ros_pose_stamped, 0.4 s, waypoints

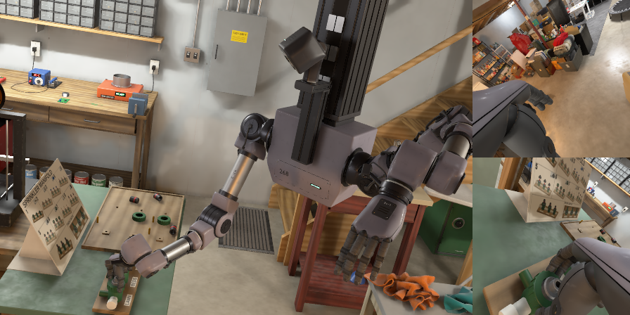R 482 -379 80, 0 0 -100, -37 -93 0, 52, tips 13 12 124, 23 79 126, 5 79 126, -12 43 55, -28 40 51. L 592 425 634, 0 0 -100, -100 0 0, 96, tips 15 12 123, 26 -105 124, 5 -106 125, -16 -106 122, -40 -102 103. Base. Camera 1479 728 1148, -76 -54 -36, -62 77 16
right_pose: {position: {x: 0.4820, y: -0.3791, z: 0.0805}, orientation: {x: -0.982, y: 0.188, z: -0.002, w: 0.001}}
right_gripper: {position: 0.0522}
right_thumb: {thumb_x: 0.0127, thumb_y: 0.0119, thumb_z: 0.1242}
right_index: {index_x: 0.0234, index_y: 0.0790, index_z: 0.1255}
right_middle: {middle_x: 0.0050, middle_y: 0.0792, middle_z: 0.1257}
right_ring: {ring_x: -0.0118, ring_y: 0.0428, ring_z: 0.0555}
right_little: {little_x: -0.0277, little_y: 0.0400, little_z: 0.0509}
left_pose: {position: {x: 0.5925, y: 0.4248, z: 0.6342}, orientation: {x: -0.707, y: 0.707, z: -0.001, w: 0.000}}
left_gripper: {position: 0.0960}
left_thumb: {thumb_x: 0.0150, thumb_y: 0.0120, thumb_z: 0.1231}
left_index: {index_x: 0.0259, index_y: -0.1054, index_z: 0.1244}
left_middle: {middle_x: 0.0050, middle_y: -0.1062, middle_z: 0.1253}
left_ring: {ring_x: -0.0161, ring_y: -0.1064, ring_z: 0.1217}
left_little: {little_x: -0.0397, little_y: -0.1020, little_z: 0.1032}
base: {forward: 0.0000, left: 0.0000, turn_left: 0.000}

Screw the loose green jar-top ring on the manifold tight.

right_pose: {position: {x: 0.4822, y: -0.3790, z: 0.0804}, orientation: {x: -0.982, y: 0.186, z: -0.002, w: 0.001}}
right_gripper: {position: 0.0590}
right_thumb: {thumb_x: 0.0124, thumb_y: 0.0077, thumb_z: 0.1242}
right_index: {index_x: 0.0235, index_y: 0.0842, index_z: 0.1255}
right_middle: {middle_x: 0.0050, middle_y: 0.0844, middle_z: 0.1256}
right_ring: {ring_x: -0.0116, ring_y: 0.0422, ring_z: 0.0560}
right_little: {little_x: -0.0273, little_y: 0.0393, little_z: 0.0514}
base: {forward: -0.0003, left: -0.0003, turn_left: 0.000}
